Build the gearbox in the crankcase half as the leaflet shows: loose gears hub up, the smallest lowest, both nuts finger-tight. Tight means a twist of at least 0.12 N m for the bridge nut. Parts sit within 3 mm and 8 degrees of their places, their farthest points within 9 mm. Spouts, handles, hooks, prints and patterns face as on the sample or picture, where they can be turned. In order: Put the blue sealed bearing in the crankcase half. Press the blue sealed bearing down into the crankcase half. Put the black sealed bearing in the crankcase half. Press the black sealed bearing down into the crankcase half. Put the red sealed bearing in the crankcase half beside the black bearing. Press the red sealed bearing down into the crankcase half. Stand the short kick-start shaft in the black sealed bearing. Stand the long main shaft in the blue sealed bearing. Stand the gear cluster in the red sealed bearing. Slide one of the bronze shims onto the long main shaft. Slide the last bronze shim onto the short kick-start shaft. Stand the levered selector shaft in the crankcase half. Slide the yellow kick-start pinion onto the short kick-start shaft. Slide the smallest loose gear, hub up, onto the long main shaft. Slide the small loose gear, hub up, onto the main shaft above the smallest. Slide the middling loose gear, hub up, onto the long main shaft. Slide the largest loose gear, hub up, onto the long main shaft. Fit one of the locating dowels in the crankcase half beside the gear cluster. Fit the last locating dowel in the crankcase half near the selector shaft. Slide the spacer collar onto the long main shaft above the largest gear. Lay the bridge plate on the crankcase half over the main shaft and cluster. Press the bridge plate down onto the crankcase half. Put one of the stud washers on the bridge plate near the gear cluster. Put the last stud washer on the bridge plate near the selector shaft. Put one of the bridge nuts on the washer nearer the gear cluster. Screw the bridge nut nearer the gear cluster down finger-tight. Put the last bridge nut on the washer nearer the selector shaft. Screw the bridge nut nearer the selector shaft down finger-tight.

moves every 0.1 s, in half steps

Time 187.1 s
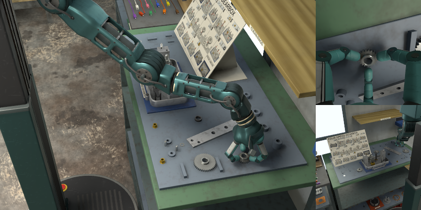C542 R571763483500600500415500553037t500473637i523513636m477513636e494693513

R502508499t500504500i496498500m504498500
Rt500503500i496497500m504498500
Rt500503500i496498500m504498500
Rt500503500i496497500m504498500
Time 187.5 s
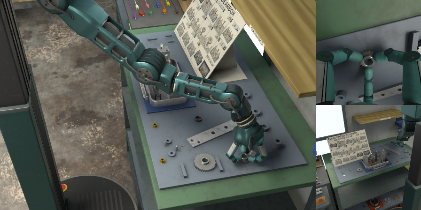C542 R571764483500600500415500553026t500478637i518510637m482511637e494692513

Rt500504500i496497500m504497500
Rt500499499i499500499m501500499
Rt500504497i493496495m507496495
Rt500509493i487493490m513492490
Rt500512492i483490487m517490487
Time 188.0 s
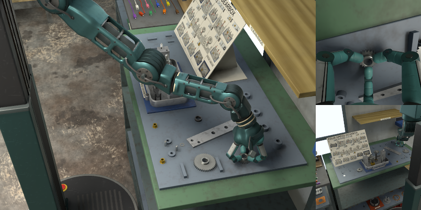C542 R571764483500600500415500553022t500480636i516509636m483510636e494692513

R500498500i484491488m516491488
R500490500e502488499
R500474500e502472499
R500456500e500462500
